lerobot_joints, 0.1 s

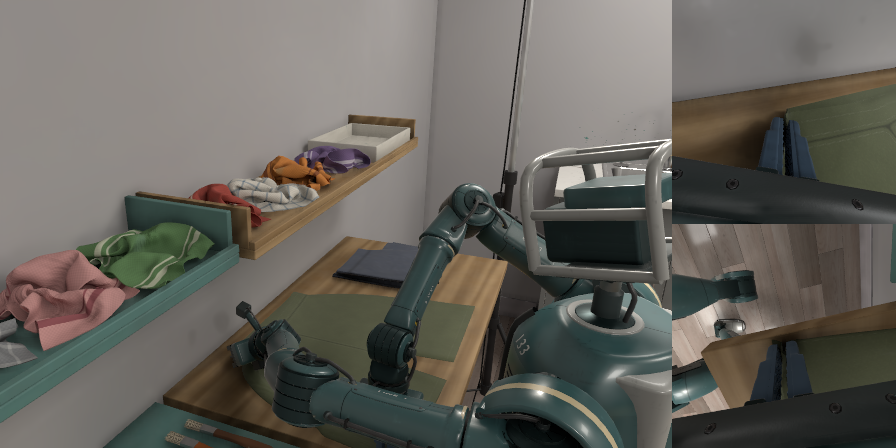R joints 125 -12 -118 99 -55 55 -11, 315 104 815, 0 0 -100, 98 19 0, 8. L joints 91 12 -111 61 -131 31 66, 731 28 819, 79 -25 -56, -29 -96 0, 5. Torso joints 248. Base. Camera -49 805 1509, 53 -78 -33, -83 -56 1
{"right_j1.pos": 124.6, "right_j2.pos": -11.8, "right_j3.pos": -118.4, "right_j4.pos": 99.2, "right_j5.pos": -54.5, "right_j6.pos": 54.7, "right_j7.pos": -10.7, "right_grip.pos": 7, "left_j1.pos": 91.3, "left_j2.pos": 12.2, "left_j3.pos": -111.4, "left_j4.pos": 61.4, "left_j5.pos": -131.1, "left_j6.pos": 31.2, "left_j7.pos": 66.4, "left_grip.pos": 4, "t1.pos": 248.0, "forward.pos": 0.0, "left.pos": 0.0, "turn_left.pos": 0.0}

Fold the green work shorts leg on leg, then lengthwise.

{"right_j1.pos": 124.2, "right_j2.pos": -11.6, "right_j3.pos": -118.7, "right_j4.pos": 98.8, "right_j5.pos": -54.9, "right_j6.pos": 54.3, "right_j7.pos": -11.1, "right_grip.pos": 2, "left_j1.pos": 91.2, "left_j2.pos": 12.1, "left_j3.pos": -111.4, "left_j4.pos": 61.1, "left_j5.pos": -130.7, "left_j6.pos": 31.1, "left_j7.pos": 66.0, "left_grip.pos": 2, "t1.pos": 247.7, "forward.pos": 0.0, "left.pos": 0.0, "turn_left.pos": 0.0}
